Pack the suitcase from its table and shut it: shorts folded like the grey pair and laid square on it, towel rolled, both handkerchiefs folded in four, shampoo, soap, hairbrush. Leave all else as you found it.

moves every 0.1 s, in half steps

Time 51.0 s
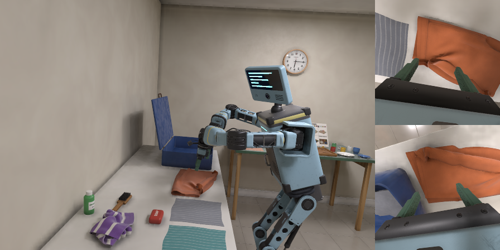C509 R543632714483599502493501400090e591552776 L522632647478598501507500600089e567568575

R451552508501500510500 L457554514501500506500
R455554506501500510500 L462554513501500506500
R458556505501500510500 L466556508499500504500
R463558504502500508500 L471560504499500504500e498526525
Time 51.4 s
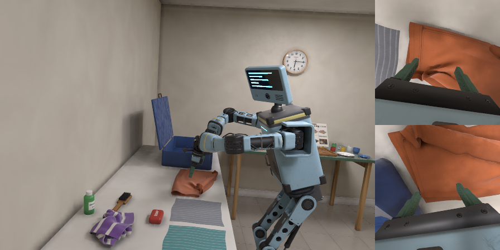C509 R533644716476597502493500400090e587560773 L514644649476597501507500600089e566575582

R469560503501500506500 L473562504
R474564502499500504500 L477562502501500503500
R479566503 L484566502
R483554503e488528482 L488554499
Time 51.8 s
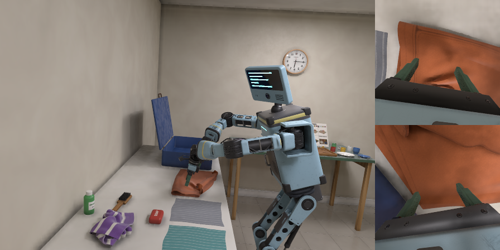C509 R528658716474597502493500400090e584568769 L509658650474597502507500600089e566583587

R490538501 L493538500
R496520499 L497520501
L499506502
hold
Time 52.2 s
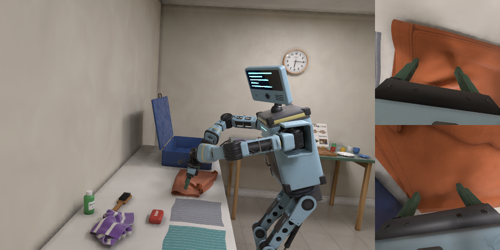C509 R527662716474597502493500400090e583571767 L509662650474597502507500600089e566586588

R500500500
hold
R500504500 L501504498
R500508500 L501508498
R500510500 L500510500
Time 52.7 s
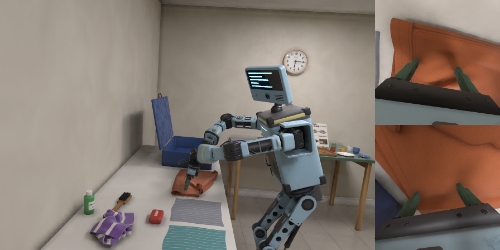C509 R527663716474597502493500400090e583571767 L509663649474597502507500600089e567587588

R500510500 L499510502
hold
hold
hold
hold
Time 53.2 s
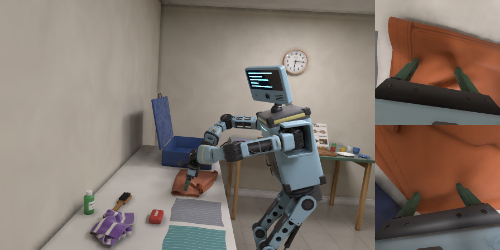C509 R527664716474597502493500400090e583572767 L509664650474597502507500600089e567587589

R500502500 L500502500
R500504500
R500504500 L500504500
R500504500 L500504500
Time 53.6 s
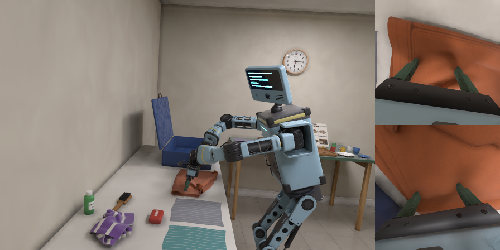C509 R527664716474597502493500400090e583572767 L509664650474597502507500600090e567588589

hold
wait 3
R497502501 L497502501
R493502500 L494502501
R487502501 L490500501
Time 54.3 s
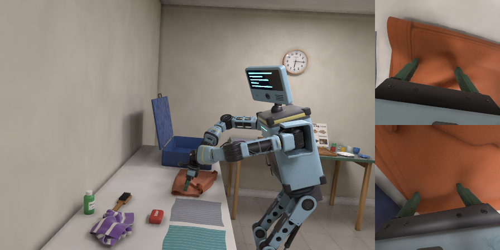C509 R526664716474597502493500400090e583573766 L508665650474597502507500600089e567588590

R484502502 L486502500
R483502503 L484502502
R484504502 L486502500e498494513
R487504501 L488502499
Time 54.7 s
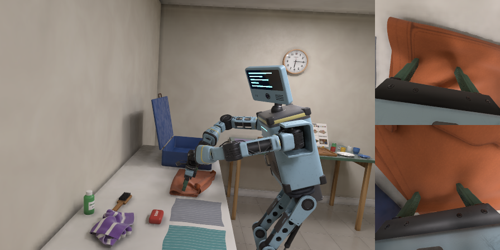C509 R523664716474597502493500400090e582573765 L505664650474597501507500600089e566588592

R490502501 L490502501
hold
hold
hold
R501482498499506497500 L503480499499506497500
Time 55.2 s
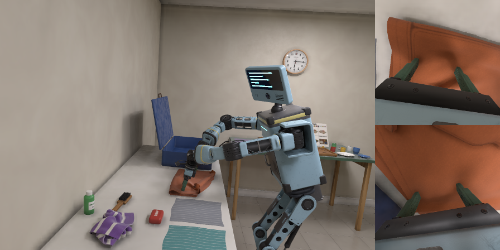C509 R522664716474597502493500400090e582573764 L504665650474597501507500600090e566587593

R503458495500514493500 L507456497500514493500
R507440493499522490500 L512438493499522490500
R514438493497528486500 L518438491499530487500
R517454497497532491500 L519454489498532489500
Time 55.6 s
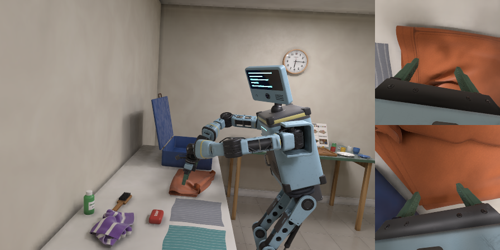C509 R524653715482598504478500402090e582567764 L507653648481598504523500597089e566582588

R516476498496534495500 L517476490497534493500
R516488498496536495500 L515488488495534497500
R517488499495536497500 L515488488497534498500e501484481
R520488499497534498500 L516488487497534498500
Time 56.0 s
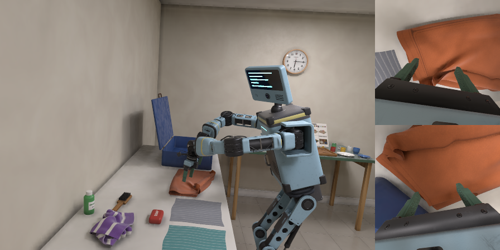C509 R528649715486599505453498412090e582565765 L511649646486599505547502588089e566579584

R522490500497534498500e502486504 L516488487497534498500
R520490499497534498500 L516490487496536495500
R522492500495534497500 L516492487496534495500
R523492498495534497500 L516492487497534498500
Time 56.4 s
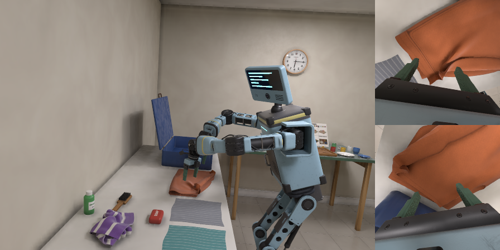C509 R532647715490599506432497427090e583563767 L514647643490599506568503573089e567577580

R524494500498534496500 L516492484497534498500
R524494500497534498500 L514494486497534498500
R526496501495534497500 L516496484497534498500
R527496503495534497500 L516496484495534497500
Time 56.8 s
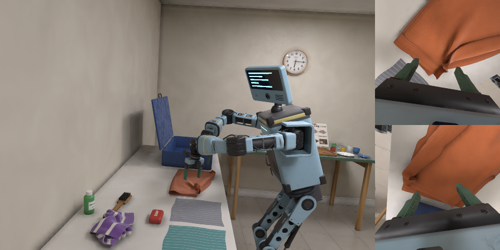C509 R538645715493600505415497448090e585563769 L518645640493600505585504552089e568576576

R528496502497534498500 L514496483496534495500
R529496503497534498500 L514496483498534496500e504490486
R529496503495534497500 L515496481497534498500e504488486
R532498502495534497500 L515496481497534498500e504492486
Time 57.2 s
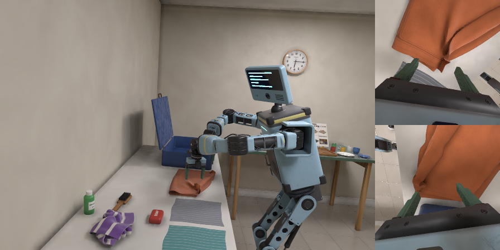C509 R544644715496600503404497472090e587562773 L521644636496600504596503528089e569574573

R534500503496534495500 L515500481495534497500e504498486
R534498503498534496500 L513500480495534497500e504496486
R533498505497534498500 L513500480497534498500
R528500505497526498500 L511498483498526499500
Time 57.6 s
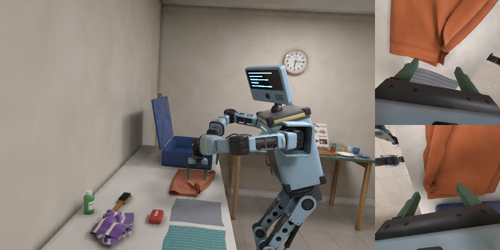C509 R552644716499600501400499498090e590562777 L524644631499600501600501502089e570574569

R522500503497520498500 L508500488498518499500
L503500495498510499500
hold
hold
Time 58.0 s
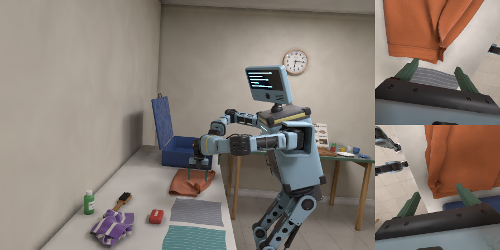C509 R554644717500600500400500507090e591562779 L525644630499600500600501493089e570573568

hold
R503508499500500500490 L502506501500500500460
R504518498e496502495 L504516501500500500460
R504526498 L507526500500500500460
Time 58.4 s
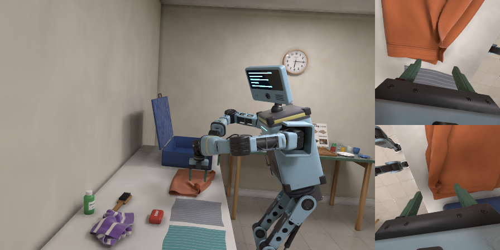C509 R555646716500600500400500507080e591562778 L525646630500600500600500493070e570574568

R504532498 L507530500500500500470
R508536496 L507532500
R508536496 L506532502
R507536497 L509532501
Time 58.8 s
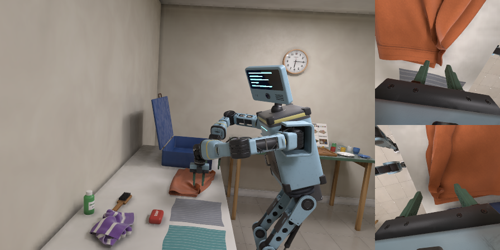C509 R556653716500600500400500507080e590566777 L527652630500600500600500493040e570578569

R507536497 L509532501
R508534496 L507532500
R508534496 L507532500
R505528496 L506524502
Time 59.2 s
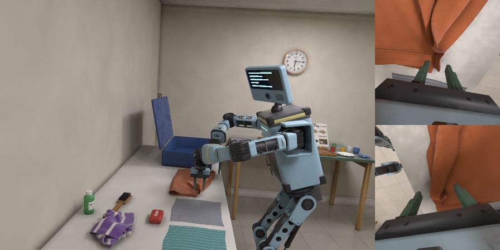C509 R558661715500600500400500507080e589571776 L528659630500600500600500493040e571581569

R504520498 L506518502e498502503
R501510498 L503510499
L500502500
hold
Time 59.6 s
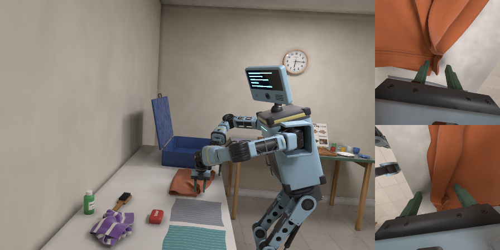C509 R558664714500600500400500507080e589572775 L529662630500600500600500493040e571582569

hold
R504500501500500500480e498492499
R510500499
R516500498
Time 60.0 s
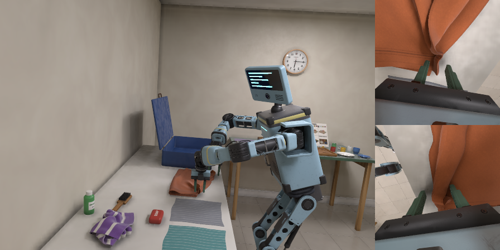C509 R559664714500600500400500507060e588571775 L529662630500600500600500493040e571582569

R520500499
R524500500
R523500498
R518500498
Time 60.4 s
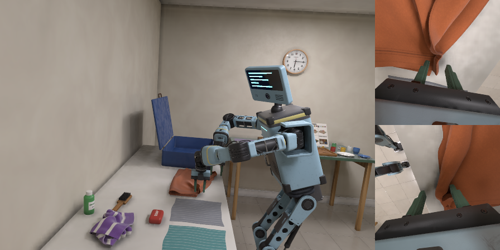C509 R564664714500600500400500507060e590572776 L529662630500600500600500493040e571582569

R513500499
hold
hold
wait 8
R507500500
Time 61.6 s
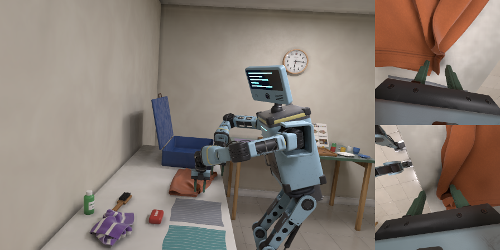C509 R565664714500600500400500507060e590572777 L529662630500600500600500493040e571582569

R514500500
R517500499
R516498498
R516498498
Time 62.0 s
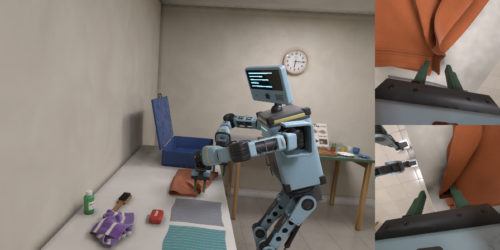C509 R569664714500600500400500507060e591572778 L529662630500600500600500493040e571582569

R513500499
R507500500
R503500499
hold
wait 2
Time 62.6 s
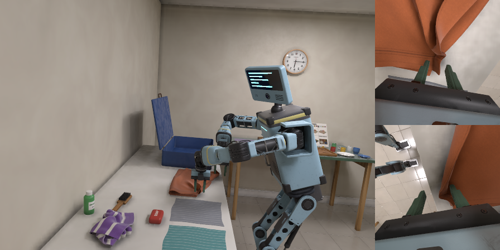C509 R570664714500600500400500507060e591572778 L529662630500600500600500493040e571582569

R507500500
R513500499
R513500499
R512500501
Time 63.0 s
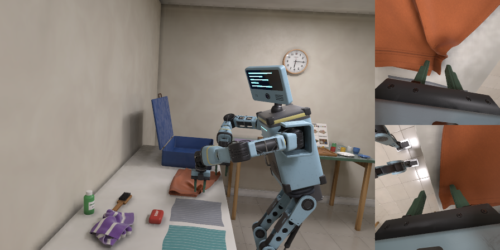C509 R573664713500600500400500507060e591572779 L529662630500600500600500493040e571582569

R507500500
R503500499
hold
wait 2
R492500502499500504470
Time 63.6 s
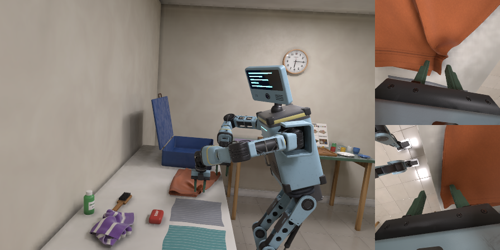C509 R573664713500600500400500507060e592572779 L529662630500600500600500493040e571582569

R483500503501500510500
R479500505502500511500
R481500507501500510500
R488498504500500507500e500494500
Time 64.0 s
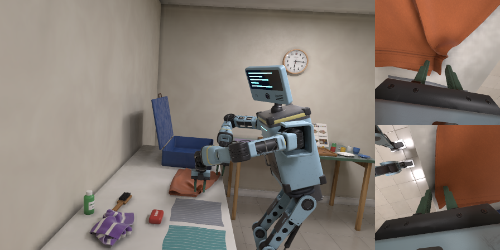C509 R570664714493600500400493507030e592572779 L529662630500600500600500493040e571582569

hold
hold
hold
R500508500
